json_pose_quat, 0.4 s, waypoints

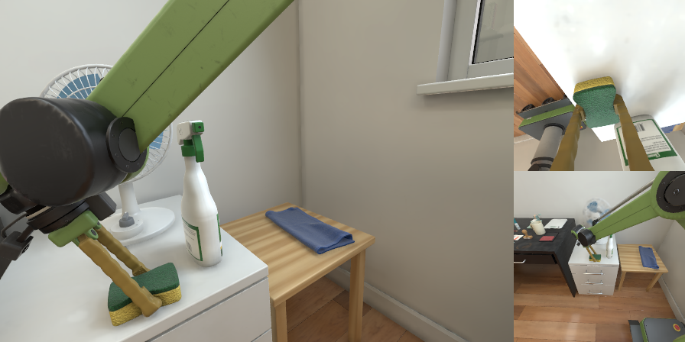R 624 566 168, -5 -42 -91, 99 -12 0, 53. Camera 264 587 422, 81 -54 -23, -57 -82 -6
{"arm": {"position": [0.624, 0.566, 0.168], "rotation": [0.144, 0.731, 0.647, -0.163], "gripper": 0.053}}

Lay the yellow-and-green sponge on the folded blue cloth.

{"arm": {"position": [0.624, 0.566, 0.193], "rotation": [0.145, 0.731, 0.647, -0.163], "gripper": 0.052}}
